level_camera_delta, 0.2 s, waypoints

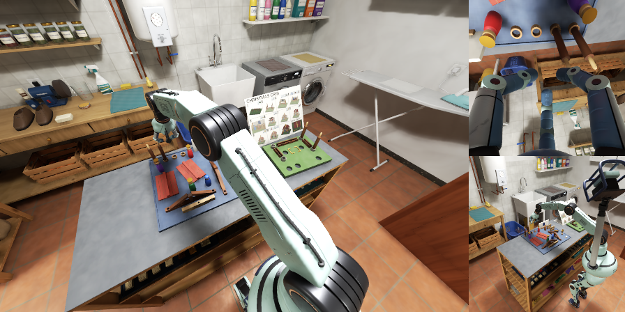R -341 498 601, -30 91 30, -94 -33 3, 30, tips 0 -23 146, 20 12 147, -20 12 147. Base. Camera 684, 0 73 69, 100 0 0

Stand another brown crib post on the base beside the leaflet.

R458502497501499501501t500500500i500500500m499500500 B500500500
